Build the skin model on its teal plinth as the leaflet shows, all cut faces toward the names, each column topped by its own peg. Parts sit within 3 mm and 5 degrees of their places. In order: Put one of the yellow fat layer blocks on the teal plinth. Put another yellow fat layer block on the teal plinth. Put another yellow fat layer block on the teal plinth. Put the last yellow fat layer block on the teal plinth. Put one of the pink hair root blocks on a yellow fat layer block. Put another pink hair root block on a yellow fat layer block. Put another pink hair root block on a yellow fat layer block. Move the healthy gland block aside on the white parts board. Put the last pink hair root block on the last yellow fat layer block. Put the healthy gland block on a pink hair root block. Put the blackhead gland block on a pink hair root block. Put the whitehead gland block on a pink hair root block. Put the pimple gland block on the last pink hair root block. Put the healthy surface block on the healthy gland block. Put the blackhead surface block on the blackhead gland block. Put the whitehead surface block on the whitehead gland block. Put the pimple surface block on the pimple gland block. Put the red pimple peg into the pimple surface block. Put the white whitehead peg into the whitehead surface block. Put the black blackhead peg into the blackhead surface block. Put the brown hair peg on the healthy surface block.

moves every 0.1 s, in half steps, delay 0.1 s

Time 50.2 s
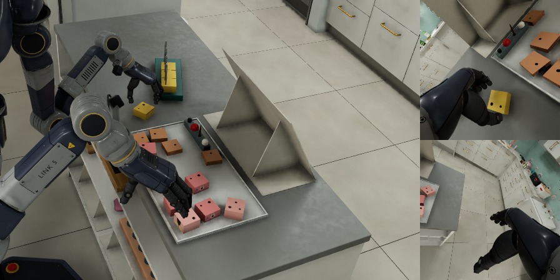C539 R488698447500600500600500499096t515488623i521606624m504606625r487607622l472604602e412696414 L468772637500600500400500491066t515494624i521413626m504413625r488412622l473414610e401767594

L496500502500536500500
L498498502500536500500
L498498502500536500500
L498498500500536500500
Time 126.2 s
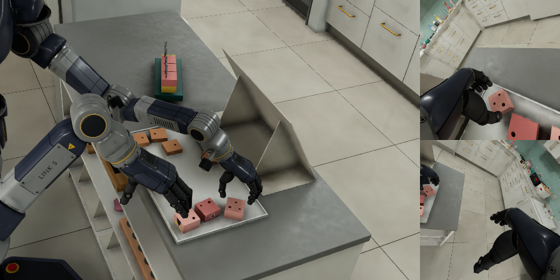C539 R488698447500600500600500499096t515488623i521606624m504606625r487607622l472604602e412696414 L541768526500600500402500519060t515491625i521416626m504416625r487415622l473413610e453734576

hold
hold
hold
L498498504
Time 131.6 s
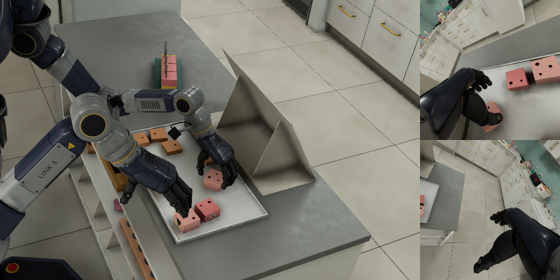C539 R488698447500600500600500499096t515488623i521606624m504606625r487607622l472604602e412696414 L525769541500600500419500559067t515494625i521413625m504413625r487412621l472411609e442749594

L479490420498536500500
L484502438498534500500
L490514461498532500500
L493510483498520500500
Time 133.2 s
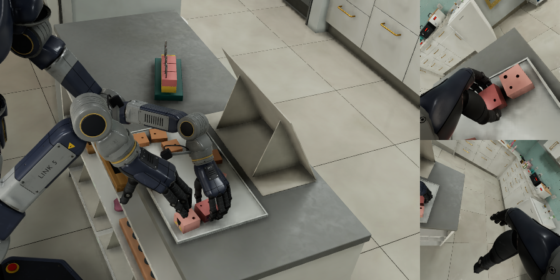C539 R488698447500600500600500499096t515488623i521606624m504606625r487607622l472604602e412696414 L521781524500600500443500582054t515487625i521419626m504418625r487419622l473417609e444747587

Lt502474495i499514498m500508498
Lt502469492i499516497m500508498r501505499l500503500
Lt501472493
L498494502t501473494i500518497m500509499l500504500
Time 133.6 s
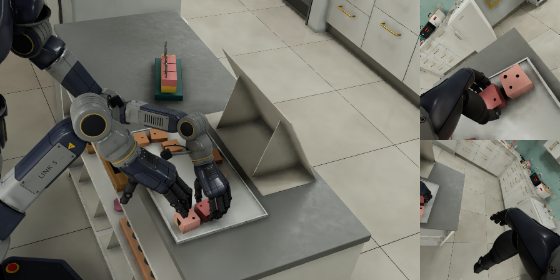C539 R488698447500600500600500499096t515488623i521606624m504606625r487607622l472604602e412696414 L521781524500600500443500582047t516483624i520422625m504422625r487423622l473423609e444747587

L498478502t500475495i500517497l500503500
L497458508t500478496i500514498m500507499r500504500
L493440530500496500500t499482497i500511499m500505499r500503500
L489434553500492500500t499486498i500509499m500504499r500502500
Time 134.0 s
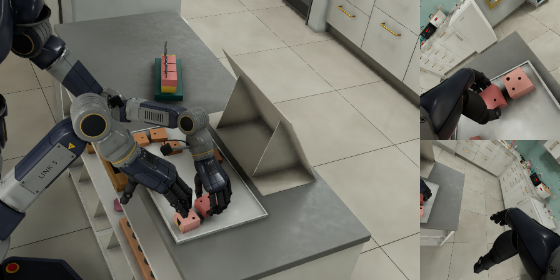C539 R488698447500600500600500499096t515488623i521606624m504606625r487607622l472604602e412696414 L521775525500600500443500582047t516484624i521423625m504423625r487423622l473426609e445746588

L483450581500488500500t499489498i500507499m500503499
L479470598500484500500t499490499i500506499
L476480606500484502500t499490499m500502500e472522548
L478482606500484502500t500487498i500507499m500503500
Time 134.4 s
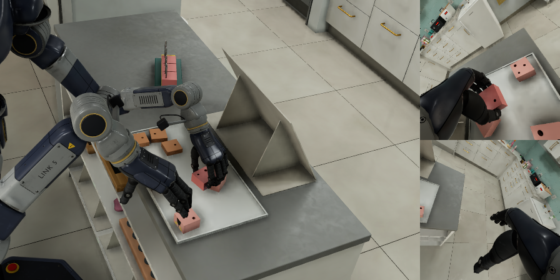C539 R488698447500600500600500499096t515488623i521606624m504606625r487607622l472604602e412696414 L517765543501600500435501576048t515486624i521423625m504423625r487423622l473426609e442749595

L478484606500484502500t500483498i500509499m500504500
L478482606502482500500t500482497m500504499
L476482606502482500500t500483498
L476482608500484502500t500485498
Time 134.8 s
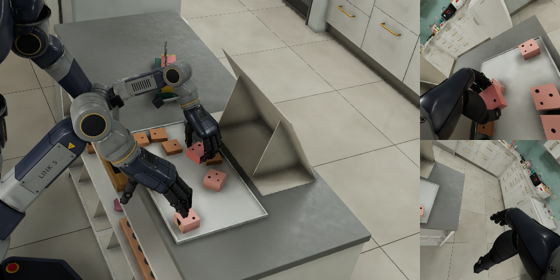C539 R488698447500600500600500499096t515488623i521606624m504606625r487607622l472604602e412696414 L513762566501600500426501567048t515485624i521423626m504423625r487423622l473426609e435753603

L478482608500484502500
L478484606500484500500t500486498i500508499
L478482606500484500500
L478482606502484500500
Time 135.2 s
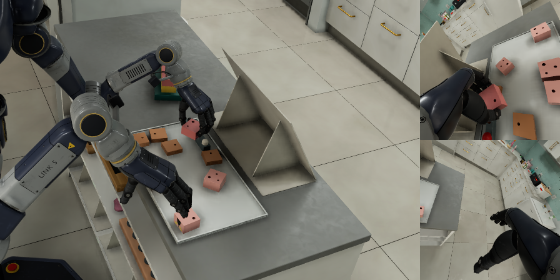C539 R488698447500600500600500499096t515488623i521606624m504606625r487607622l472604602e412696414 L508758589501600499418501557048t515485624i521423626m504423625r487423622l473426609e430755609

L478482604502484500500t500487498m500503499
L478482604500482502500
L478480606500482502500
L478482606500484500500t500485498
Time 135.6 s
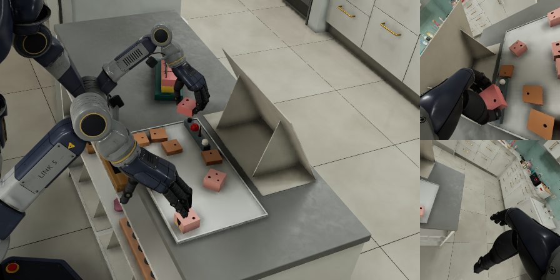C539 R488698447500600500600500499096t515488623i521606624m504606625r487607622l472604602e412696414 L504754612500600500411500546048t515485624i521423626m504423625r487423622l473426609e427755615

L476482604502484500500
L476482604502484500500t500484498i500509499m500504500
L476482604500484500500
L478482604500482500500
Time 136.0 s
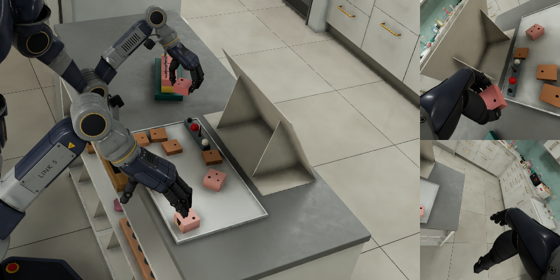C539 R488698447500600500600500499096t515488623i521606624m504606625r487607622l472604602e412696414 L500751635500600500406500535048t515485624i521423626m504423625r487423622l473426609e427752622

L478484604500482500500i500508499
L478488606502484500500t500486498e492474543
L476492606502484500500t500487498i500507499
L476494606500482500500t500488498
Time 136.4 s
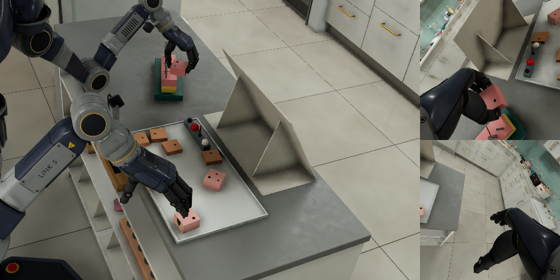C539 R488698447500600500600500499096t515488623i521606624m504606625r487607622l472604602e412696414 L495748658500600500403500523048t515485624i521423626m504423626r487423622l473426609e426747630

L478496604500482500500m501503499
L478496604502484500500
L476496604502484498500t501486498
L476494606502482498500t501484498i500508499m500504499
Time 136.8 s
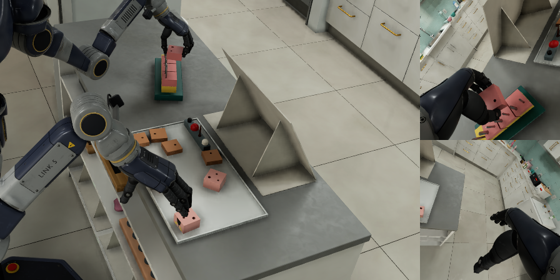C539 R488698447500600500600500499096t515488623i521606624m504606625r487607622l472604602e412696414 L491748681500600500401500510048t515485624i521423626m505423625r487423622l473426609e425740639

L476494604502482500500
L479496600502484500500
L480504587500486500500
L484510569500488498500
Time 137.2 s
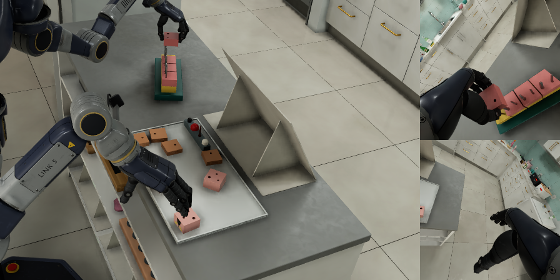C539 R488698447500600500600500499096t515488623i521606624m504606625r487607622l472604602e412696414 L487747704500600500400500498048t515485624i522423626m505423625r487423622l473426609e424730648

L491512537502494498500
L497512512
hold
hold
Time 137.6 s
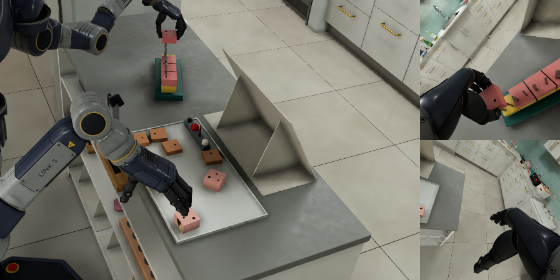C539 R488698448500600500600500499096t515488623i521606624m504606625r487607622l472604602e412696414 L485750711500600500400500494048t515485624i522423626m505423625r487423622l473426609e423726651

hold
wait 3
L498498498
L498498496
hold
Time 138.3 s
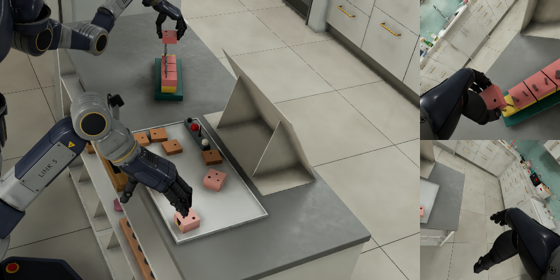C539 R488698448500600500600500499096t515488623i521606624m504606625r487607622l472604602e412696414 L485750711500600500400500494048t515485624i522423626m505423625r487423622l473426609e423726651

hold
hold
L496504498500502500500
L496510498500504500500t501486498
L498512500
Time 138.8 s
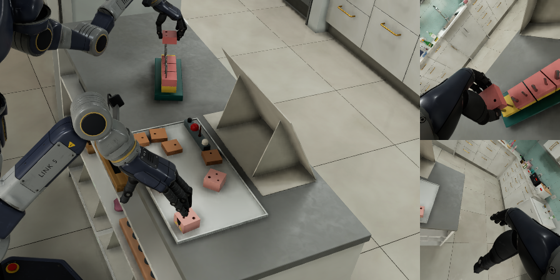C539 R488698447500600500600500499096t515488623i521606624m504606625r487607622l472604602e412696414 L485751710500600500400500494048t515485624i522423626m505423625r487423622l473426609e423727651

L498516500
L498530498
L498546498
L498558500
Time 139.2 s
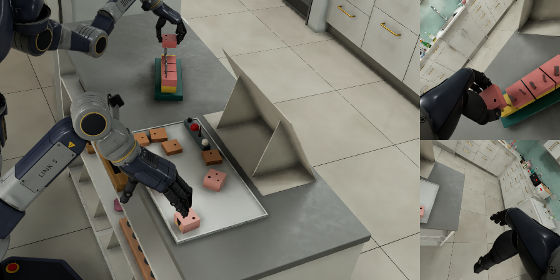C539 R488698447500600500600500499096t515488623i521606624m504606625r487607622l472604602e412696414 L485756710500600500400500496048t516485624i522423626m505423625r487423622l473426609e422728650

L496562500
L496546498
L496528498
L498510500
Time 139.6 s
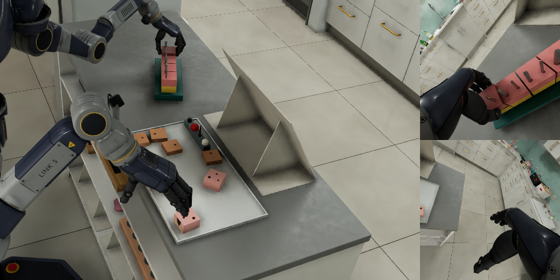C539 R488698448500600500600500499096t515488623i521606624m504606625r487607622l472604602e412696414 L485767710500600500400500496048t516485624i522423626m505423625r487423622l473426609e422732648

hold
Lt500485498
hold
Lt500488499i499506499m500503499
Lt500496500i500502500m500501500r500501500
Lt500501500i500499500m500499500r500499500l500499500
L496498500t500502500i500498500m500498500r500498500l500497500
Lt500503500i500497500m500497500r500496500l500496500
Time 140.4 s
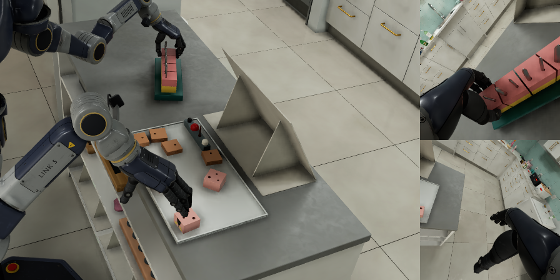C539 R488698447500600500600500499096t515488623i521606624m504606625r487607622l472604602e412696414 L485769710500600500400500496050t516487624i521421626m505422625r487422622l473426609e422732648

L498496498t500504500i500496500m500496500r500495500l500495500
L498494498t500507500i500492500m500493500r500492500l501490500
Lt500505500i500494500
L498492500
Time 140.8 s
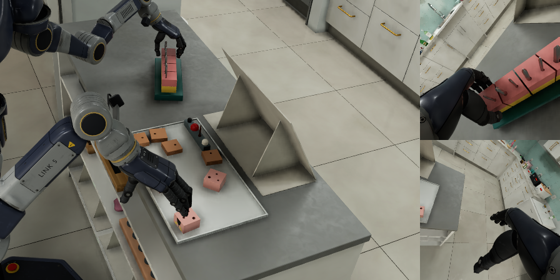C539 R488698447500600500600500499096t515488623i521606624m504606625r487607622l472604602e412696414 L485769710500600500400500496062t516492625i521415626m504415625r487415622l473416610e421732648

L500472500
L500450498l499498500
L501426486500498500500
L507416468500494500500r500499500l499497500
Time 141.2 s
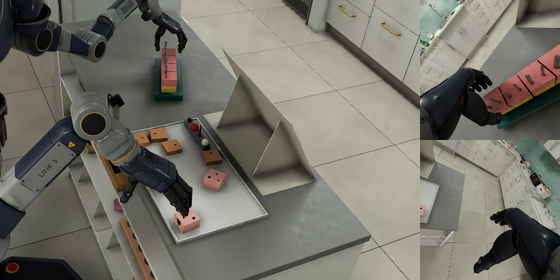C539 R488698448500600500600500499096t515488623i521606624m504606625r487607622l472604602e412696414 L485762710500600500400500495066t516494624i521413626m504413625r487413622l473412609e422731649

L516442437500488500500
L522480410500482500500
L528498394500480500500e501564444
L530500392498480500500e501554446
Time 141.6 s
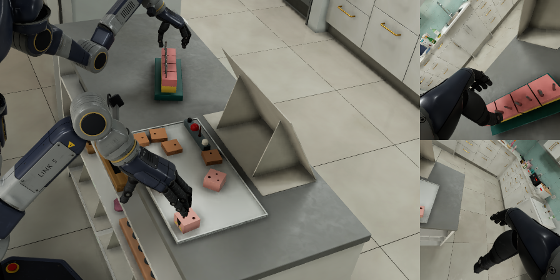C539 R488698447500600500600500499096t515488623i521606624m504606625r487607622l472604602e412696414 L490752695501600501401501485066t516494624i521413626m504413625r487412622l472411609e424737643

L530500396498478500500
L528500396500478502500t499500500
L528502396500480502500
L528502396498480500500
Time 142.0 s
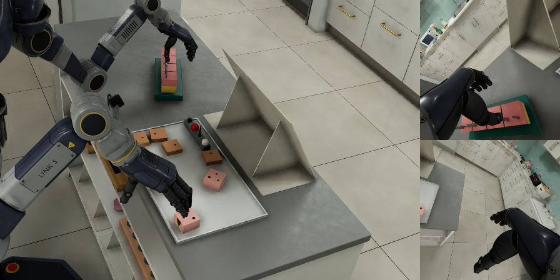C539 R488698447500600500600500499096t515488623i521606624m504606625r487607622l472604602e412696414 L496752672500600501405500469066t515494624i521413626m504413625r487412622l472412609e424748631

L528504396498480500500
L528506396500480500500
L529512398500478500500
L529514398498478500500
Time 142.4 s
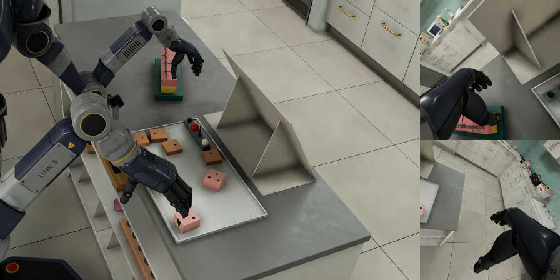C539 R488698447500600500600500499096t515488623i521606624m504606625r487607622l472604602e412696414 L502753649500600501411501454066t515494624i521413626m504413625r487412622l472412609e425754620

L527516398498480500500
L527516398500480500500
L527516398500480500500
L527516398500478500500e525494472
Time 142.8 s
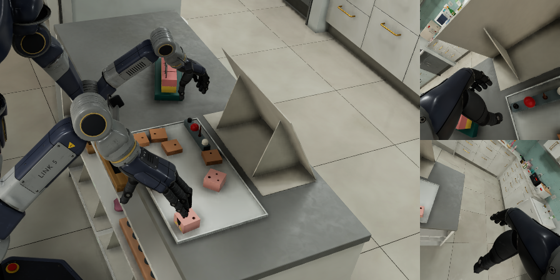C539 R488698447500600500600500499096t515488623i521606624m504606625r487607622l472604602e412696414 L509757627500600501419501441066t515494624i521413626m504413625r487412622l472412609e427756611

L527516398500478500500
L527516400498480500500
L527516400498480500500
L529516400500478500500
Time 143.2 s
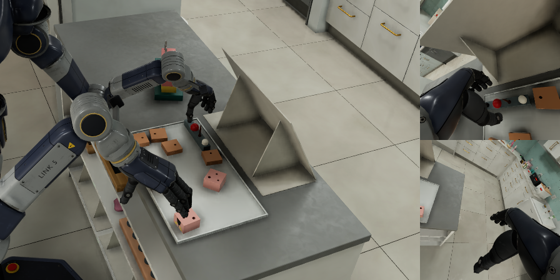C539 R488698447500600500600500499096t515488623i521606624m504606625r487607622l472604602e412696414 L515760605500600500430500429066t515494624i521413626m504413625r487412622l472412609e433754603

L529514398500478500500
L527514398498480500500
L527516398498480500500
L527516400500480500500
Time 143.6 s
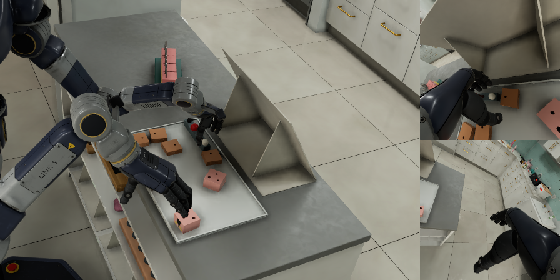C539 R488698447500600500600500499096t515488623i521606624m504606625r487607622l472604602e412696414 L522764582500600500442500418066t515494624i521413626m504413625r487412622l472412609e442749593

L527514400500480500500
L525514404498480498500
L521512422498484498500
L515508445500488500500
